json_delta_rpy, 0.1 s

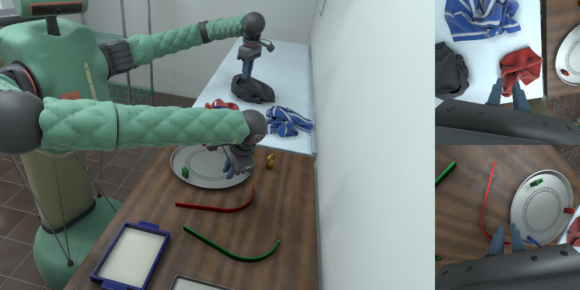R 782 29 121, -29 14 -95, -81 49 32, 14. L 560 523 225, 0 0 -100, -8 -100 0, 22. Base. Camera 1115 -634 716, -41 72 -56, 84 54 8

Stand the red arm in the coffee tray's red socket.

{"right": {"position": {"x": -0.6, "y": -6.1, "z": -1.7}, "rotation": {"roll": -3.3, "pitch": 1.4, "yaw": -2.1}}, "left": {"position": {"x": -0.1, "y": -0.2, "z": -1.2}, "rotation": {"roll": 0.0, "pitch": 0.0, "yaw": -4.1}}}
